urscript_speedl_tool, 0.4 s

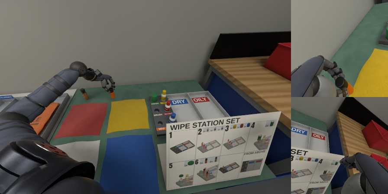R 403 233 111, 0 100 0, 41 0 91, 96, tips 15 -12 123, 21 106 124, 4 106 125, -13 107 122, -28 104 102. L -229 441 527, 18 98 -9, -43 0 -90, 19, tips 15 -30 125, 23 -64 125, 6 -63 125, -10 -42 56, -22 -42 51. Base. Head 24 44. Camera 566, 0 69 72, 100 0 0

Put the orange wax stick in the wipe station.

speedl(in_tool([0.000, 0.000, 0.000, 0.00, 0.00, 0.00]), a=5) # right
rq_move(0) # right
set_thumb([0.000, 0.000, 0.000]) # right
set_index([0.000, 0.000, 0.000]) # right
set_middle([0.000, 0.000, 0.000]) # right
set_ring([0.000, 0.000, 0.000]) # right
set_little([0.000, 0.000, 0.000]) # right
speedl(in_tool([0.193, 0.019, 0.039, -0.03, 0.01, 0.13]), a=5) # left
rq_move(246) # left
set_thumb([0.000, -0.007, -0.002]) # left
set_index([0.000, 0.003, 0.000]) # left
set_middle([0.000, 0.003, -0.003]) # left
set_ring([0.000, 0.000, 0.000]) # left
set_little([0.000, 0.000, 0.000]) # left
set_base([0.000, 0.000, 0.000])
set_head([0.00, 0.00])
